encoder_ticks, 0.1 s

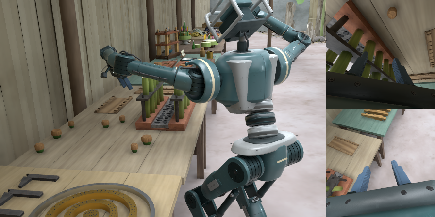R joints 136 73 -96 104 -101 89 -143, 483 -427 1138, 70 -20 -68, -21 -98 6, 50. L joints 110 46 -110 62 -50 86 104, 563 295 938, 0 -44 -90, 100 2 -1, 58. Torso joints 262. Base. Camera -1023 1050 1350, 81 -50 -30, -53 -84 -5
3590,2884,953,3230,894,3066,421,50,3299,2574,800,2755,1478,3023,3235,58,262,0,0,2048

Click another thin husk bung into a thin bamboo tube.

3590,2883,953,3229,894,3066,421,50,3252,2604,765,2758,1497,2951,3194,58,262,0,0,2048
